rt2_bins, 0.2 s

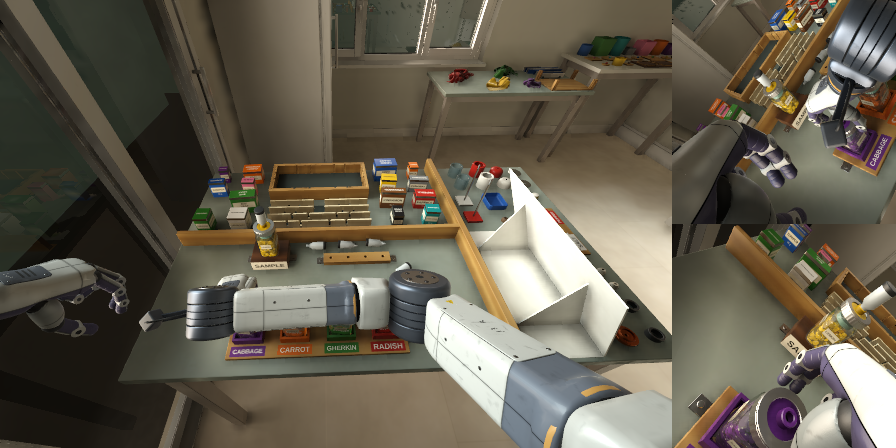R 423 208 123, -1 0 -100, 99 17 -1, 68, tips 15 5 125, 23 88 125, 6 89 126, -10 40 61, -22 40 56. L 331 350 302, 0 0 -100, -87 50 0, 26, tips 15 -26 124, 23 -67 125, 6 -67 125, -10 -40 66, -21 -39 60. Base. Camera 130 -2 699, 70 -3 -72, -4 -100 0

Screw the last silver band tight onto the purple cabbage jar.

0 128 129 127 128 128 187 78 128 128 128 128 128 128 128 127 128 128 128 129 128 128 128 128 128 128 128 128 128 186 128 128 128 128 128 128 128 128 128 128 128 128 128 128 128 128 128 128
